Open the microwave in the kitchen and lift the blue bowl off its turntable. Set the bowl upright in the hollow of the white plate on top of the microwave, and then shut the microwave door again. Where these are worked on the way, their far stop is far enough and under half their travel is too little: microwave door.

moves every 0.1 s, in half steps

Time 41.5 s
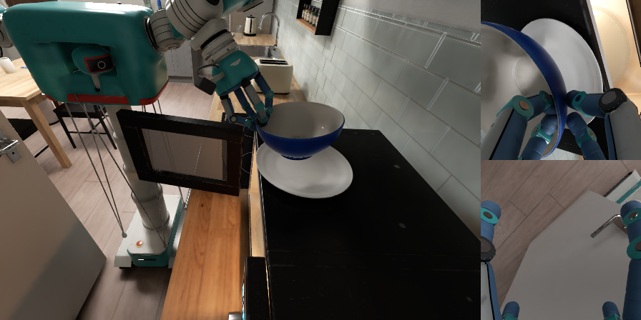C540 R222532382500600500600500502126t500427623i572500623m500572623r428500623e244488451 L516552343557579478423543453007t500514622i507500621m500494618r484500622e503504424

L541512513500494497500i468505472m498518488r538504464
L521504506i468505472m498518488r538504464
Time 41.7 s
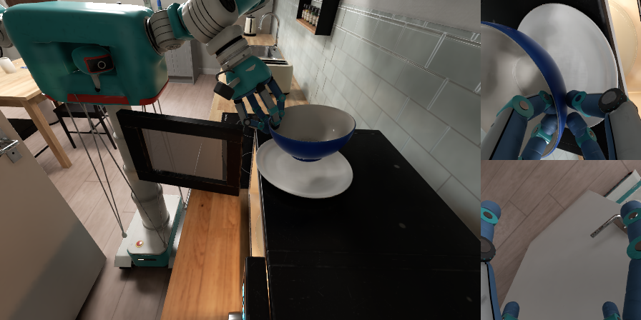C540 R223532382500600500600500502126t500427623i572500623m500572623r428500623e244488451 L521554344558579480424543452007t500514622i507500621m500494618r484500622e504505426

L505498503i468505472m498518488r538504463
L497494503499500498500i468505472m498517488r538504463
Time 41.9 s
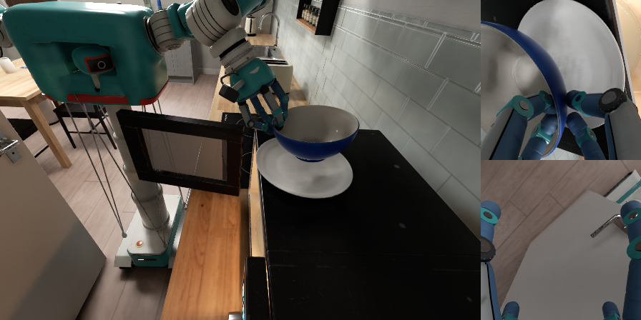C540 R222532382500600500600500502126t500427623i572500623m500572623r428500623e244488451 L522554345558579480424544451007t500514622i507500621m500493618r484500622e505505426

L497494503t499471475i468505472m497517489r538504463
L498498501i468505472m497517489r538505463
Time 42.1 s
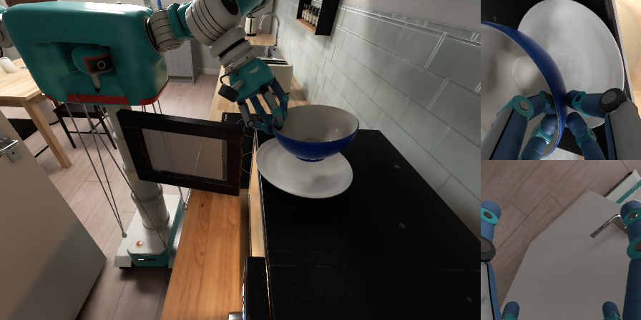C540 R222532382500600500600500502126t500427623i572500623m500572623r428500623e244488451 L522554345558579480424543451007t500514622i507500621m500493618r484500622e505505426

L498508501502500509500i469506472m497517489r538505462
L498520501504500517500i469506473m497516490r538505463
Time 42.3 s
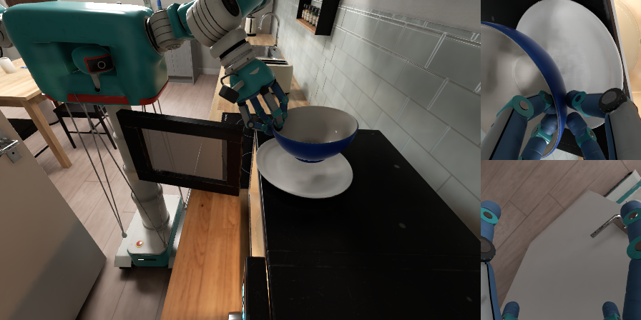C540 R222532382500600500600500502126t500427623i572500623m500572623r428500623e244488451 L522555345556581480423542452007t500514622i507500621m500493618r484500621e505505426

L501522502505500522500i469506473m497516490r538505463
L503518503506500521500t499471475i469506473m497516490r538505462
